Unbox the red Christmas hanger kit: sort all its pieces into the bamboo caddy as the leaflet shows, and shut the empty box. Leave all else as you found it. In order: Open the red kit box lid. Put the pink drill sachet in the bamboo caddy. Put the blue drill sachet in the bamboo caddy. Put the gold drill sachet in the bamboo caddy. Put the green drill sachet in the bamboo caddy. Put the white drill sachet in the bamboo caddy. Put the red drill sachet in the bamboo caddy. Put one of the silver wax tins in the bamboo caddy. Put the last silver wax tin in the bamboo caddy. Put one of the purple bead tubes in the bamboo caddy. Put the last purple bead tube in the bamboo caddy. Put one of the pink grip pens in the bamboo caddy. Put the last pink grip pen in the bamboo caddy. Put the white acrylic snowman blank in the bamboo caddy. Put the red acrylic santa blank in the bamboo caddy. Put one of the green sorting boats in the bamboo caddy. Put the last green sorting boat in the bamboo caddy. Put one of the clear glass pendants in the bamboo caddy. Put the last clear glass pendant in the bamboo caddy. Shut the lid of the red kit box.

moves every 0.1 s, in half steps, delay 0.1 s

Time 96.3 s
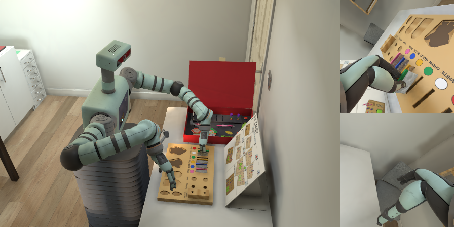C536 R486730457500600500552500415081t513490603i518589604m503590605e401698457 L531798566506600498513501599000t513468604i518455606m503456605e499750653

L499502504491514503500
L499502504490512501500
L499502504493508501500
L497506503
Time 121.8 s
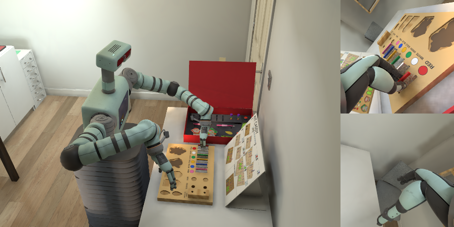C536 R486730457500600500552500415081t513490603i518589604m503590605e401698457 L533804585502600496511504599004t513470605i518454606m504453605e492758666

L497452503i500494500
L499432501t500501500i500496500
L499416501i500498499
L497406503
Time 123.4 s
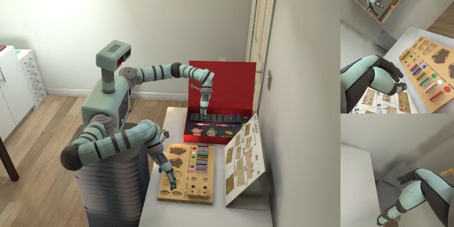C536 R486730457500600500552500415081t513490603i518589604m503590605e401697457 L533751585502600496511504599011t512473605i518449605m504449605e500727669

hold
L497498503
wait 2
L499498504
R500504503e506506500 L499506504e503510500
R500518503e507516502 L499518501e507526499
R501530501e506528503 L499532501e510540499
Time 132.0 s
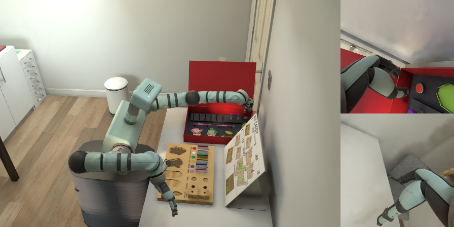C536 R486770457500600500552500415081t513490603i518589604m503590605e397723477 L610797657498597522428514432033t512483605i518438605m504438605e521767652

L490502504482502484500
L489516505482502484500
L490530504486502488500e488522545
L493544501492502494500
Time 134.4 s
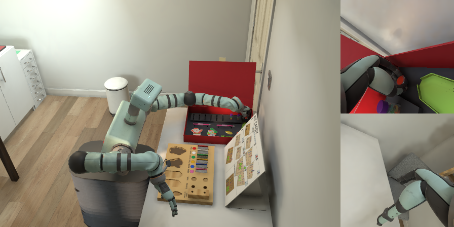C536 R486770457500600500552500415081t513490603i518589604m503590605e397723477 L608812657510599509428514432018t513476604i518444605m504446605e517777667

L499448501
L496420501
L494402500
L496394499
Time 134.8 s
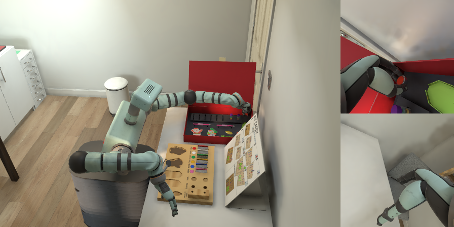C536 R486769457500600500552500415081t513490603i518589604m503590605e397723477 L609803657510599509428514432018t513476604i518444605m504446605e518773666

L493396493500502500500e506446475
L476412473500506500500e500458492
L458432448500512500500
L447460431500516500500
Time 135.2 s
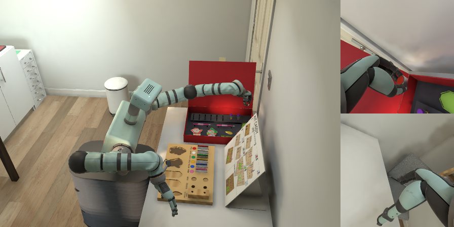C536 R486769457500600500552500415081t513490603i518589604m503590605e397723477 L608783655511599509427514433018t513476604i518444605m504446605e518763664

L439482420500518500500
L435496415500520503500
L436500414500522503500
L436502414499520501500
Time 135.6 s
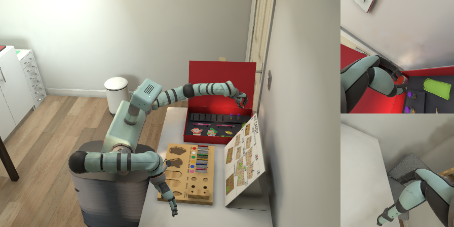C536 R486769457500600500552500415081t513490603i518589604m503590605e397723477 L594776637512599508418515444018t513476604i518444605m504446605e517763667

L435506415499520501500
L436508414499520501500
L436508414499520501500
L435508413500520503500
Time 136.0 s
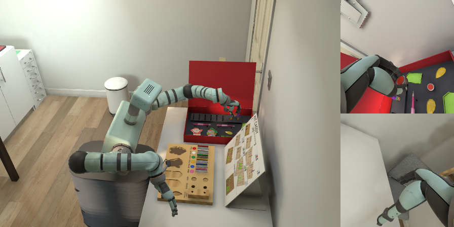C536 R486770457500600500552500415081t513490603i518589604m503590605e397723477 L582777621513599507412515456018t513476604i518444605m504446605e518764666

L436510414500520503500
L435510415499522501500
L435512415497522503500
L436514417497520503500
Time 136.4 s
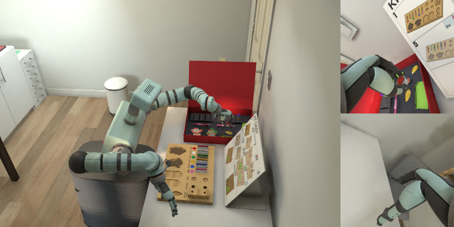C536 R486770457500600500552500415081t513490603i518589604m503590605e398723477 L567779599514599505405515472018t513476604i518444605m504446605e519761660

L436514417499520501500
L438514418501520501500e508502445
L438512418500520500500e507508438
L438516418499520501500e505512436
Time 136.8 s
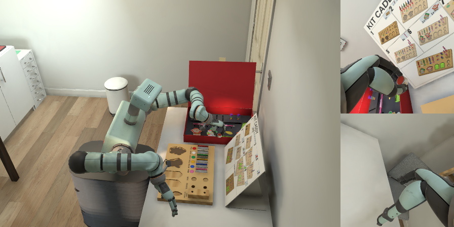C536 R486770457500600500552500415081t513490603i518589604m503590605e398723477 L553783580514599503402514487018t513476604i518444605m504446605e521759649

L438516418499520501500e503512434
L439518420499520501500e500514434
L439518420499520501500t499492498i500506498e495518432
L439520420499520501500e493522429
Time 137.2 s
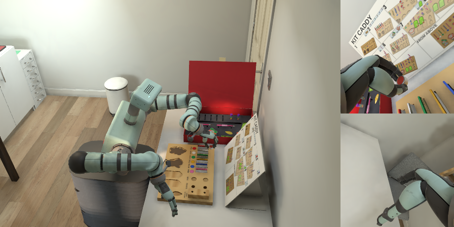C536 R486770457500600500552500415081t513490603i518589604m503590605e398723477 L540788561513599501401513502018t513476604i518444605m504446605e521761634

L439522420500520500500e488526428
L440526421500520500500e484532429
L440528424497520500500e479536432
L443538430497518500500e477544439
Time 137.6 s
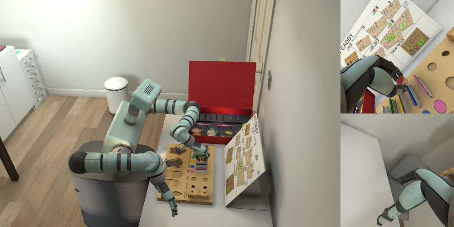C536 R486770457500600500552500415081t513490603i518589604m503590605e398723477 L528792545513599499402513516018t511476604i518445605m504446605e519765618

L452544438500514500500e478546449
L470546463499510501500t502492498
L486542486
L496524499499502499500
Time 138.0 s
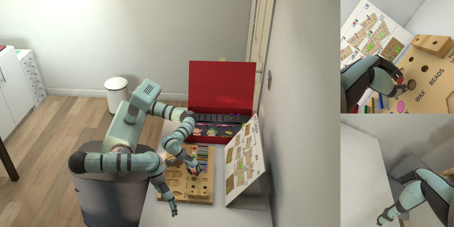C536 R486770457500600500552500415081t513490603i518589604m503590605e398723477 L517803529512599498405512528018t511476604i518445605m504446605e514773607

hold
L497498503
hold
hold
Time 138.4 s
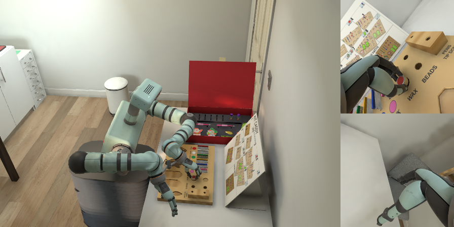C536 R486770457500600500552500415081t513490603i518589604m503590605e398723477 L516807528513599497405513529018t512476604i518445605m504447605e514776607

hold
L501496504
L503494506
hold
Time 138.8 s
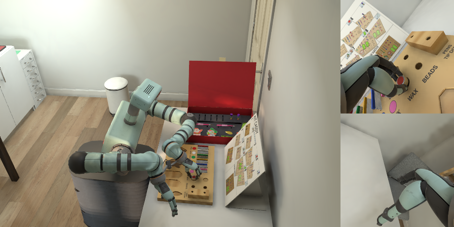C536 R486770457500600500552500415081t513490603i518589604m503590605e398723477 L517807529513599497405513529018t512476604i518445605m504447605e514776607

hold
hold
L497498500501500501500
L496500499503500503500
L496502501503500503500
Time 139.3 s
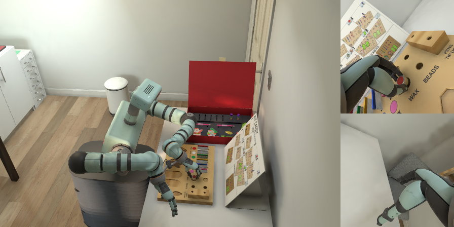C536 R486770457500600500552500415081t513490603i518589604m503590605e398723477 L517807529512599498405512529018t512476604i518445605m504447605e514776607

L497502503t501494499i499504499m500502500
Lt500498500i500501500m500501500
Lt500501500i500499500m500499500
Lt500502500i500499500
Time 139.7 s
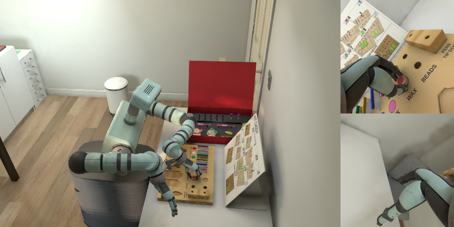C536 R486770457500600500552500415081t513490603i518589604m503590605e398723477 L516807529511599499405511529018t512476604i518445605m503446605e513776606

Lt500502500i500499500m500498500
Lt500503500i500498500m500497500
Lt500505500i500496500m500496500
Lt500506500
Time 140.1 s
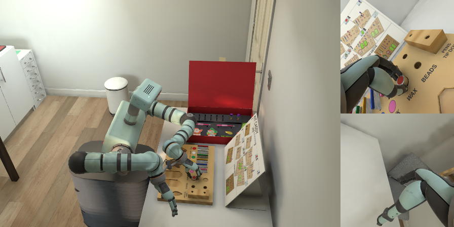C536 R486770457500600500552500415081t513490603i518589604m503590605e398723477 L516807528511599499405511529021t512477604i518443605m503444605e513776606

Lt500506501i500499500
Lt500506501i500501500
Li500502500
Lt500505500
hold
L497492503
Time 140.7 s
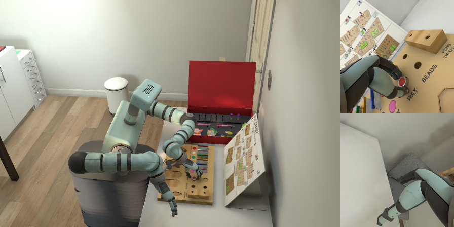C536 R486770457500600500552500415081t513490603i518589604m503590605e398723477 L516807529511599499405511529028t512481604i518441605m503441605e513776606

L497484503
L499472501t501500500i500499500m500499500
L499462501t500498500
L497452503t500497500m500499500
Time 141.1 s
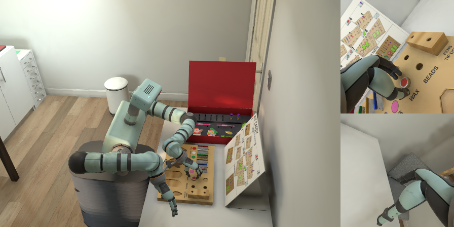C536 R486770457500600500552500415081t513490603i518589604m503590605e398723477 L516805528511599499405511529031t512485604i518441605m503441605e514774606

L497444503i500499500e500446500
L499450501e499448501
L499462501
L497478503
